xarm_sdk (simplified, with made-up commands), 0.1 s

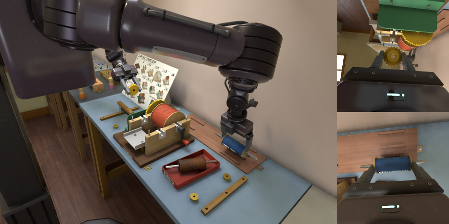R 587 -279 951, 25 0 -97, -1 -100 0, 101. L 371 137 1074, 0 -82 -57, 100 0 0, 47. Base. Camera -41 -610 1444, 55 67 -49, 78 -62 4
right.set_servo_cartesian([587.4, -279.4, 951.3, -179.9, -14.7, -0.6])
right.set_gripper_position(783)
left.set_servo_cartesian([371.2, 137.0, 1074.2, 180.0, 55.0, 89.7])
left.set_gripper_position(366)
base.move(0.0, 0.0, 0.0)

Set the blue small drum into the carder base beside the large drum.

right.set_servo_cartesian([576.9, -277.1, 998.5, -179.9, -13.2, -0.6])
right.set_gripper_position(649)
left.set_servo_cartesian([370.8, 137.1, 1074.3, 179.9, 55.0, 89.7])
left.set_gripper_position(234)
